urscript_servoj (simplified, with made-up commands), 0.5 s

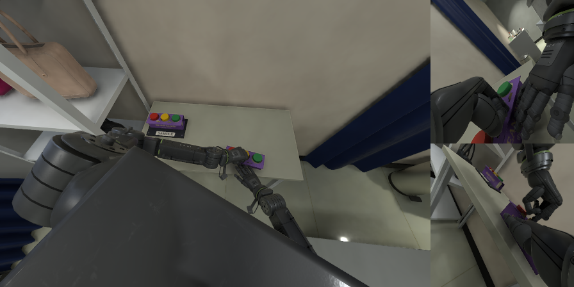R joints -1 24 -49 94 28 -26 -16, 344 8 762, 14 20 -97, 55 80 25, 25, tips 46 87 62, 22 121 81, 3 129 86, -15 121 83, -33 103 71. L joints 21 43 -73 106 -16 -27 60, 411 57 831, 27 -22 -94, -72 60 -35, 0, tips 18 -37 68, 15 -39 104, 5 -36 62, -9 -34 56, -19 -33 50. Torso joints 836. Base. Head 30 61. Camera 109 34 1489, 42 25 -87, 50 -86 0
right: servoj([-0.0137, 0.4119, -0.8600, 1.6491, 0.4800, -0.4462, -0.2781])
right: rq_move(176)
right: set_thumb([0.046, 0.087, 0.062])
right: set_index([0.022, 0.121, 0.081])
right: set_middle([0.003, 0.129, 0.086])
right: set_ring([-0.015, 0.121, 0.083])
right: set_little([-0.033, 0.103, 0.071])
left: servoj([0.3722, 0.7489, -1.2686, 1.8425, -0.2757, -0.4626, 1.0442])
left: rq_move(255)
left: set_thumb([0.018, -0.037, 0.068])
left: set_index([0.015, -0.039, 0.104])
left: set_middle([0.005, -0.036, 0.062])
left: set_ring([-0.009, -0.034, 0.056])
left: set_little([-0.019, -0.033, 0.050])
set_torso([0.836])
set_base([0.000, 0.000, 0.0000])
set_head([0.5282, 1.0586])

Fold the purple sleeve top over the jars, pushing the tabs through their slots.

right: servoj([-0.0116, 0.4102, -0.8605, 1.6448, 0.4813, -0.4474, -0.2776])
right: rq_move(175)
right: set_ring([-0.016, 0.123, 0.080])
right: set_little([-0.033, 0.102, 0.072])
left: servoj([0.3654, 0.7397, -1.2634, 1.8211, -0.2848, -0.4494, 1.0467])
left: set_thumb([0.019, -0.038, 0.068])
left: set_index([0.014, -0.045, 0.105])
left: set_ring([-0.009, -0.033, 0.056])
left: set_little([-0.019, -0.033, 0.051])
set_base([0.000, 0.000, -0.0001])
